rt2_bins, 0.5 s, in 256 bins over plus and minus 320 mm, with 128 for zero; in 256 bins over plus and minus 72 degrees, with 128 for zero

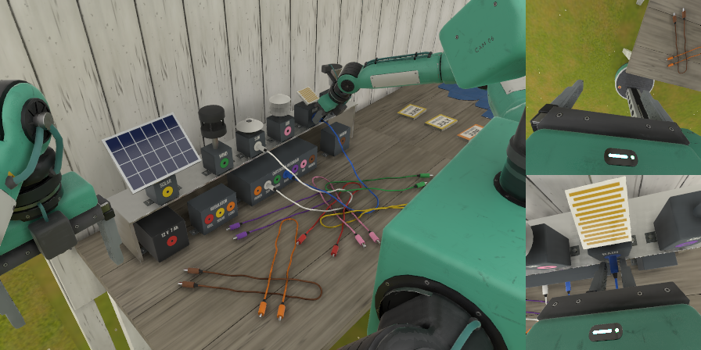R 743 -553 186, 57 -5 -82, -8 -100 1, 24. L 413 389 453, 0 0 -100, 0 -100 0, 110. Base. Camera 18 453 814, 58 -58 -57, -73 -68 -5

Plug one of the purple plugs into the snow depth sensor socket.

0 120 132 136 128 128 130 198 128 128 128 128 128 128 0 128 128 128
